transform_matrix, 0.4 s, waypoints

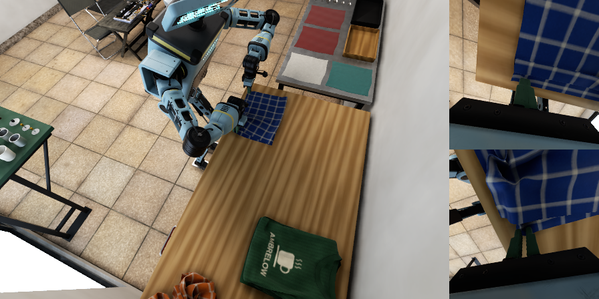R 351 -175 828, 0 0 -100, 100 -6 0, 10. L 324 129 828, 0 0 -100, 6 -100 0, 0. Base. Camera 622 -848 1852, -24 45 -86, 92 38 -5
right matrix: 0.064 0.998 -0.001 0.351 0.998 -0.064 0.001 -0.175 0.001 -0.002 -1.000 0.828; gripper: 0.010
left matrix: 0.998 0.062 0.004 0.324 0.062 -0.998 0.001 0.129 0.005 -0.001 -1.000 0.828; gripper: 0.000
base: 0.000 0.000 0.000

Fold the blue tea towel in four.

right matrix: 0.046 0.999 -0.001 0.348 0.999 -0.046 0.001 -0.174 0.001 -0.002 -1.000 0.847; gripper: 0.005
left matrix: 0.999 0.045 0.004 0.325 0.045 -0.999 0.001 0.128 0.005 -0.001 -1.000 0.851
